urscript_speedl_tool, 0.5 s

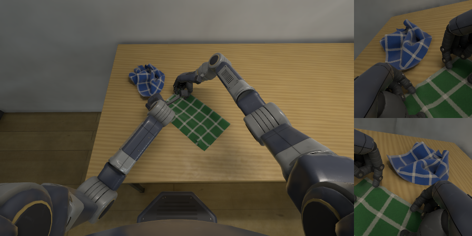R 19 660 504, -20 95 -25, -81 -2 58, 21, tips 15 22 125, 15 72 125, 6 44 74, -10 40 66, -22 39 60. L -55 659 428, 23 95 21, 57 4 -82, 21, tips 15 -22 124, 15 -72 125, 6 -43 74, -10 -40 66, -21 -39 60. Base. Head 0 60. Camera 1479, 0 87 49, 100 0 0

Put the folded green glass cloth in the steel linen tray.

speedl(in_tool([-0.002, 0.001, 0.008, 0.00, 0.00, 0.00]), a=5) # right
rq_move(218) # right
set_thumb([0.000, 0.012, 0.000]) # right
set_index([0.000, -0.009, 0.000]) # right
set_middle([0.000, 0.000, 0.000]) # right
set_ring([0.000, 0.000, 0.000]) # right
set_little([0.000, 0.000, 0.000]) # right
speedl(in_tool([-0.003, 0.001, 0.009, 0.00, 0.00, 0.00]), a=5) # left
rq_move(212) # left
set_thumb([0.001, -0.008, -0.001]) # left
set_index([0.000, 0.008, 0.000]) # left
set_middle([0.000, 0.000, 0.000]) # left
set_ring([0.000, 0.000, 0.000]) # left
set_little([0.000, 0.000, 0.000]) # left
set_base([0.000, 0.000, 0.000])
set_head([0.00, 0.00])
